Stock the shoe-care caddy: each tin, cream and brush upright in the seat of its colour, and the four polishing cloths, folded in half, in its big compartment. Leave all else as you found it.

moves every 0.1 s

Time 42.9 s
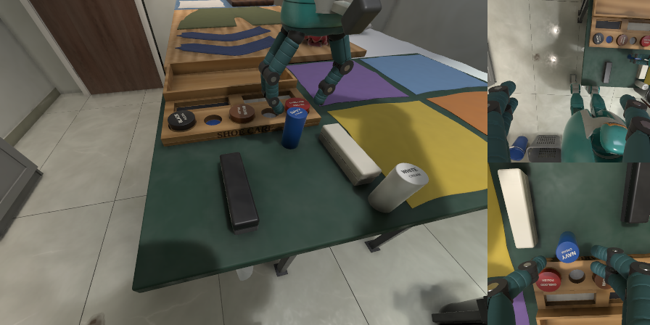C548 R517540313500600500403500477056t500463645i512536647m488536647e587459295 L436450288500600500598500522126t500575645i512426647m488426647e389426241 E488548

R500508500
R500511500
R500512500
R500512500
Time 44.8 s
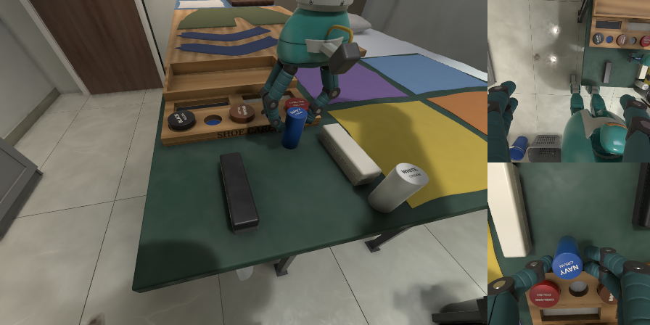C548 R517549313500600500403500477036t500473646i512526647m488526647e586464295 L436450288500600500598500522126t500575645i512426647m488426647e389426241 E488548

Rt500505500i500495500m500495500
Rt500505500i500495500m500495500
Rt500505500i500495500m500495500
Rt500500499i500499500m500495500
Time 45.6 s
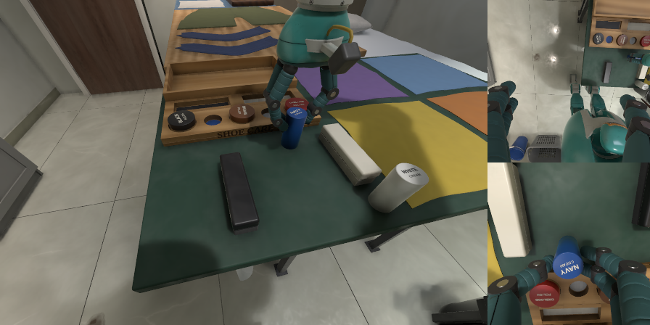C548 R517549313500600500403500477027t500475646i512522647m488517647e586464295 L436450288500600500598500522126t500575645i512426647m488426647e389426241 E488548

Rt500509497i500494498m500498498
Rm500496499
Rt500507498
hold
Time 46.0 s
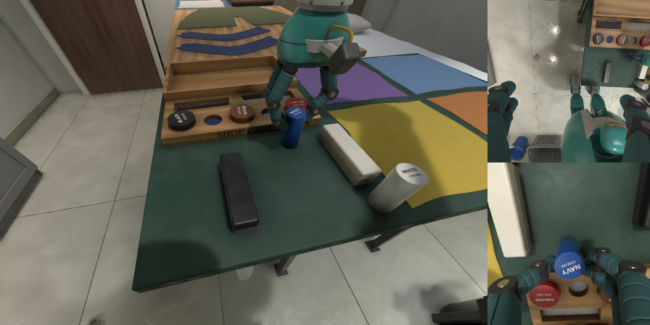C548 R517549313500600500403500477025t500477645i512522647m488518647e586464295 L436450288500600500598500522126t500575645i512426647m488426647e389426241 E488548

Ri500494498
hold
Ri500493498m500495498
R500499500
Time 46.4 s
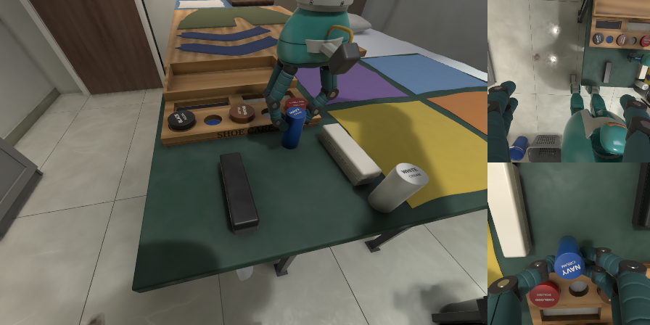C548 R517549313500600500403500477025t500477645i512522647m488517646e586464295 L436450288500600500598500522126t500575645i512426647m488426647e389426241 E488548

R500494500t500507498
R500488500
R500481500t500508498
R498476501
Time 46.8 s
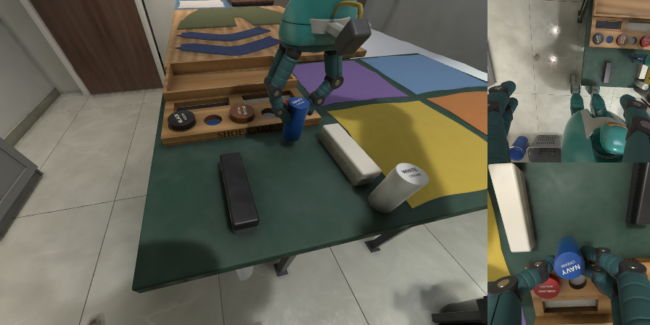C548 R517544313499600500403499477025t500477645i512522647m488517646e587462295 L436450288500600500598500522126t500575645i512426647m488426647e389426241 E488548

R488477504t500509498i500492498
R477483507
R467491511m500495498
R460496514m500494498e460501510
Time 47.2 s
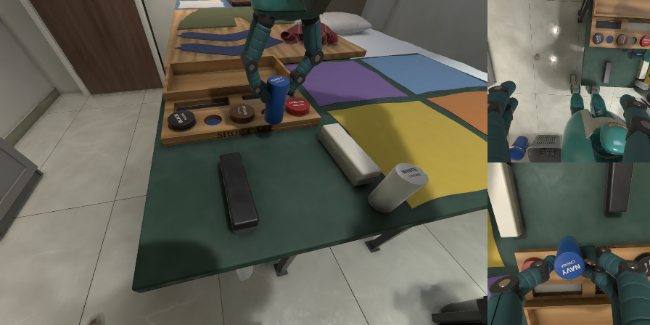C548 R511535321500600500402500479024t500478646i512522647m488517646e583458300 L440448294500600500598500520126t500575645i512426647m488426647e393424248 E488548

R458499514e456502509
R458499514
R460499513
R462499513
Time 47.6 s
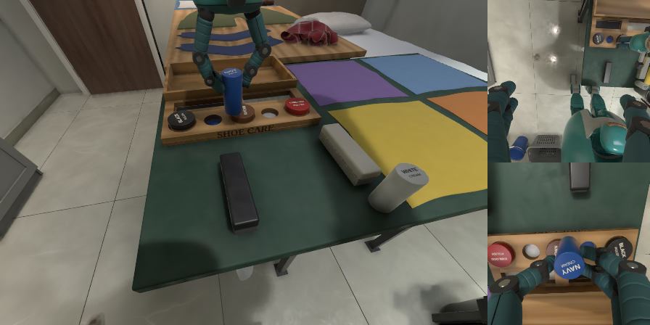C548 R489536322500600500403500477024t500478646i512522647m488517646e561461300 L436450288500600500598500522126t500575645i512426647m488426647e389426241 E488548

R470501510
R478504507
R487507505
R493510503
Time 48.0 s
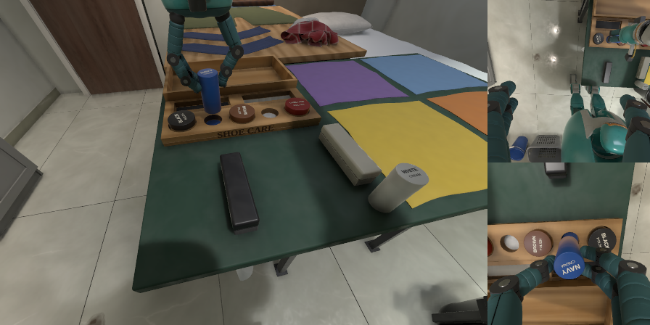C548 R480539325500600500403500477024t500478646i512522647m488517646e550464299 L436450288500600500598500522126t500575645i512426647m488426647e390426241 E488548

R498511501
R499510501
R500506500
hold
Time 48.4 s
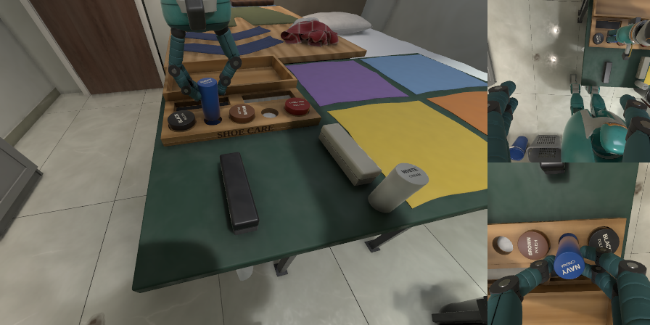C548 R480542325500600500403500477024t500478646i512522647m488517646e548467299 L436450288500600500598500522126t500575645i512426647m488426647e389426241 E488548

hold
R500500500
hold
R500502500
R499505500
R499506500
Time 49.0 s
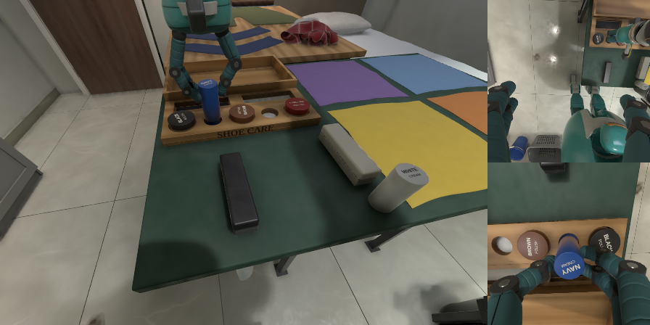C548 R480543325500600500403500477024t500478646i512522647m488517646e548467299 L436450288500600500598500522126t500575645i512426647m488426647e389426241 E488548

R500506500
R501505500
R500505500
R500505500
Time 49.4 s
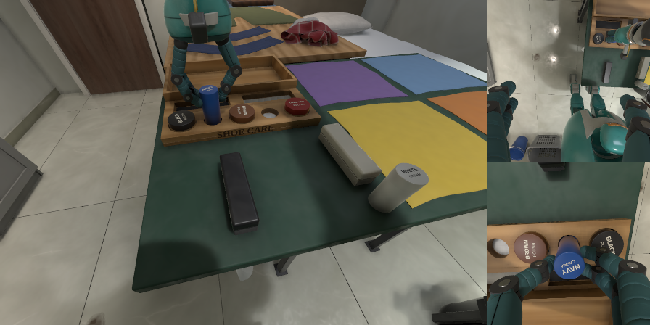C548 R480545325500600500403500477024t500478646i512522647m488517646e548469299 L436450288500600500598500522126t500575645i512426647m488426647e389426241 E488548

R500505500
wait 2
R500500500
hold
Rt500506498i500494498m500496499
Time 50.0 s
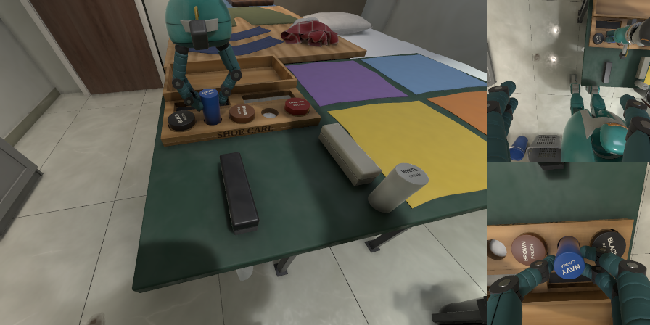C548 R480547325500600500403500477024t500478646i512522647m488517646e548470299 L436450288500600500598500522126t500575645i512426647m488426647e389426241 E488548

Rt500502500i500498500m500499500
Rt500499500i500501500m500501500
Rt500498500i500502500m500502500
Rt500497500i500503500m500503500
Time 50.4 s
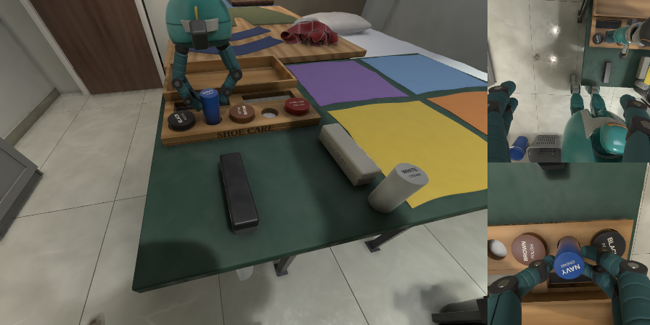C548 R480547325500600500403500477028t500476646i512523647m488519646e548470299 L436450288500600500598500522126t500575645i512426647m488426647e389426241 E488548

Rt500496500i500504500m500504500
Rt500490500i500510500m500513500
Ri500508500
hold
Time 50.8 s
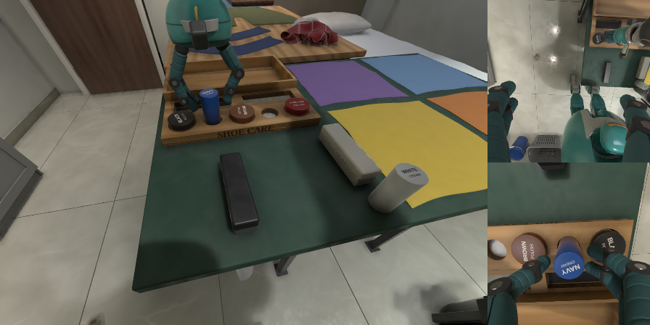C548 R480547325500600500403500477047t500467646i512532647m488530647e548470299 L436450288500600500598500522126t500575645i512426647m488426647e389426241 E488548

hold
Rm500502500
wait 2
R500495500
R500488500e499490500
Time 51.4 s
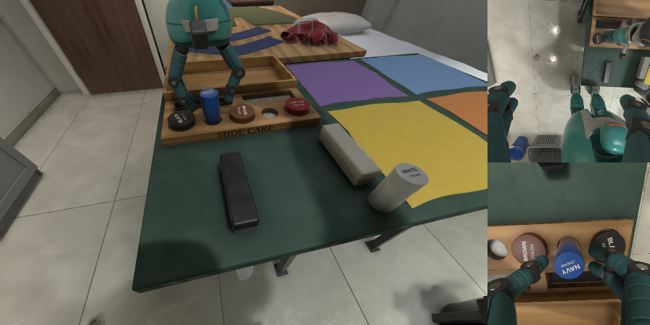C548 R480547325500600500403500477050t500465646i512533647m488533647e548469299 L436450288500600500598500522126t500575645i512426647m488426647e389426241 E488548

R500479500e500484501
R501473499
R508476494
R516479489
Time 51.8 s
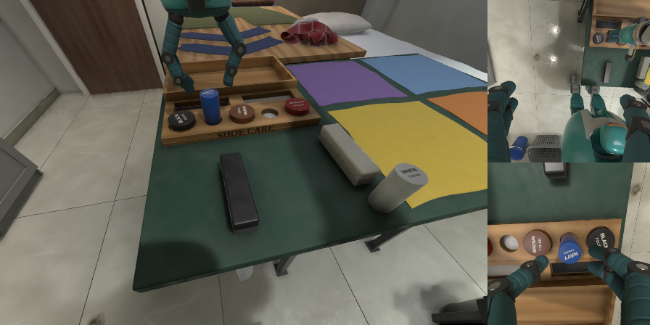C548 R486535329500600500402500479050t500465646i512533647m488533647e555461303 L440449294500600500598499520126t500575645i512426647m488426647e393424248 E488548

R527488482
R534496477
R538501475
R538502474
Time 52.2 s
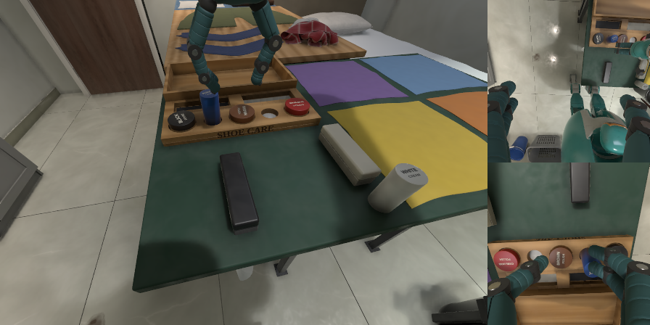C548 R499532320499600500402499479050t500465646i512533647m488533647e571458303 L440448294501600500598499520126t500575645i512426647m488426647e393424248 E488548

R537501474e538492494
R537501474e536491492
R538501474
R538500475
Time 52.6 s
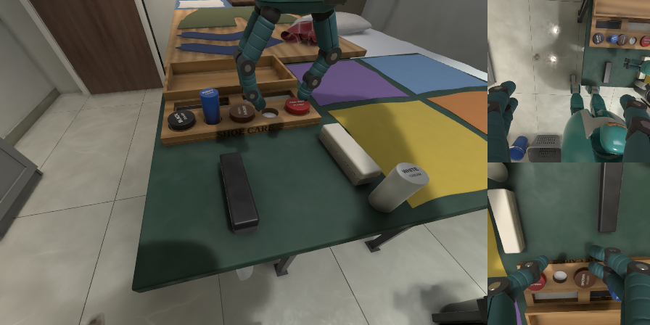C548 R511534305499600500403499477050t500465646i512533647m488533647e583456296 L436450288501600500598499522126t500575645i512426647m488426647e389426241 E488548

R538501474
R537502474
R537501475
R537501475
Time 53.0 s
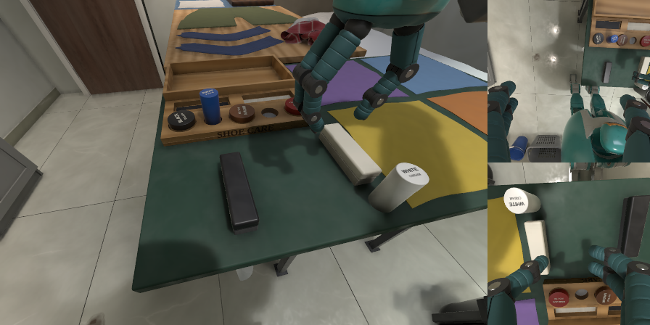C548 R527534294499600500403499477050t500465646i512533647m488533647e599454288 L436450288501600500598499522126t500575645i512426647m488426647e389426241 E488548

R536501475500500499500
R535502476
R528503481
R521504486
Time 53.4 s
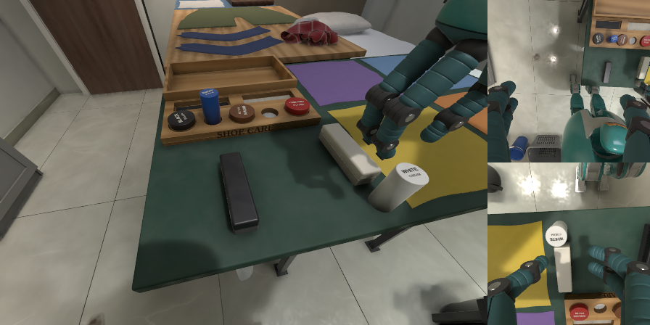C548 R542535284500600500403500477050t500465646i512533647m488533647e612452279 L436450288501600500598499522126t500575645i512426647m488426647e389426241 E488548

R513507491
R508509495
R503510498
R501510500
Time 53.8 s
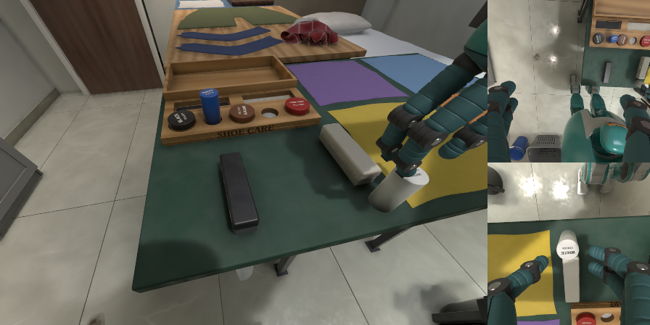C548 R546538281500600500403500477050t500465646i512533647m488533647e616453276 L436450288500600500598499522126t500575645i512426647m488426647e389426241 E488548

R500507500
hold
hold
R500503500e498498501
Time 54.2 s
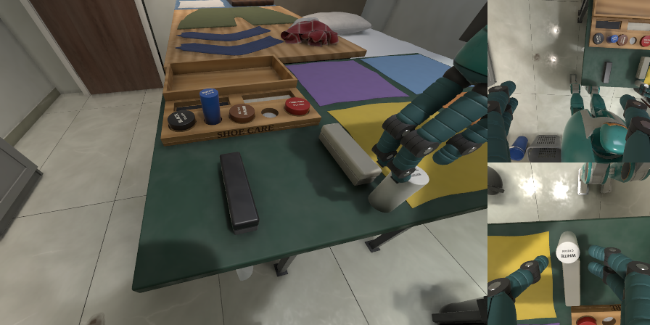C548 R546540281500600500403500477050t500465646i512533647m488533647e615454276 L436450288500600500598500522126t500575645i512426647m488426647e389426241 E488548

R500508501
R500510501
R500512500
R500512500
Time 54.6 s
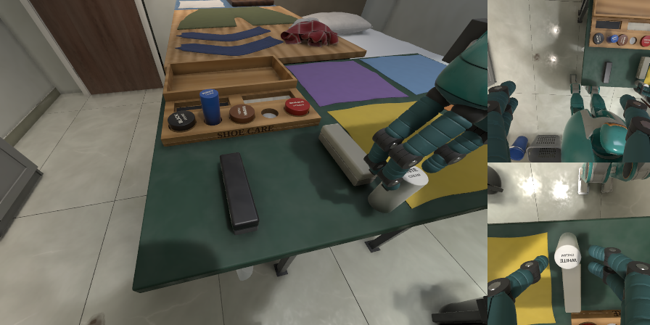C548 R546544281500600500403500477050t500465646i512533647m488533647e614456277 L436450288500600500598500522126t500575645i512426647m488426647e389426241 E488548

R500512500
R500510500
R501508500
hold
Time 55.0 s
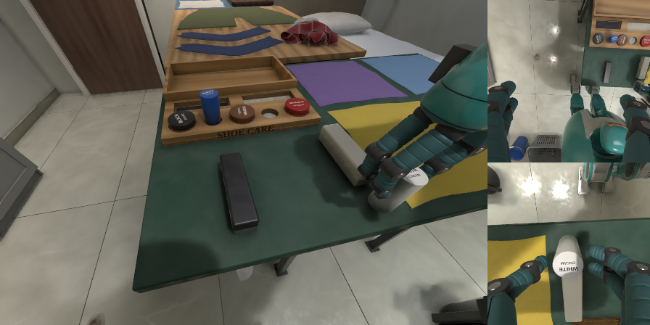C548 R546549281500600500403500477050t500465646i512533647m488533647e614459278 L436450288500600500598500522126t500575645i512426647m488426647e390426241 E488548

R500501500
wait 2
Rt500505500i500495500m500496500
Rt500506500m500495500
Ri500494500m500495500
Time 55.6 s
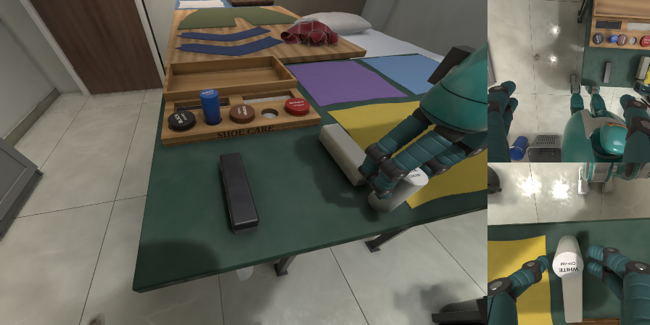C548 R546549281500600500403500477044t500469646i512530647m488530647e614459278 L436450288500600500598500522126t500575645i512426647m488426647e389426241 E488548

Rt500506500i500494500m500495500
Rt500506500i500494500m500495500
Rt500506500i500494500m500495500
Rt500506500i500494500m500495500
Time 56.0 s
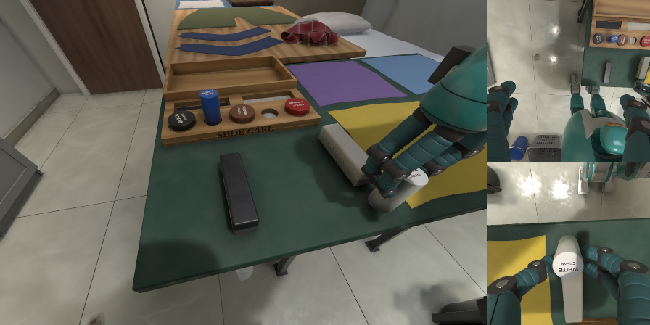C548 R546549281500600500403500477031t500475646i512523647m488524647e614459278 L436450288500600500598500522126t500575645i512426647m488426647e389426241 E488548

Rt500506500i500494500m500495500
Rt500501499i500499499m500495500
Rm500495500
Rm500495500
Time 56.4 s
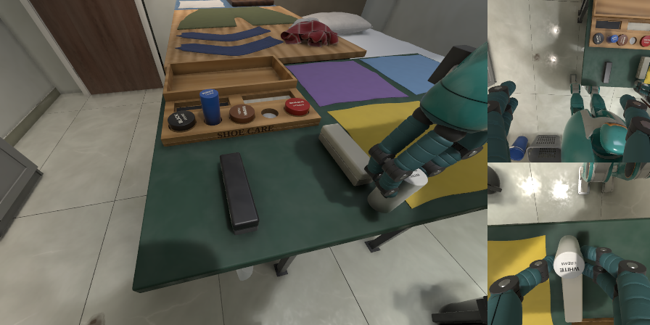C548 R546549281500600500403500477027t500476646i512523647m488519647e614459278 L436450288500600500598500522126t500575645i512426647m488426647e389426241 E488548

Rm500495500
Ri500499500m500495500
Rt500504499i500498499m500499499
Rt500508498i500495499m500497498
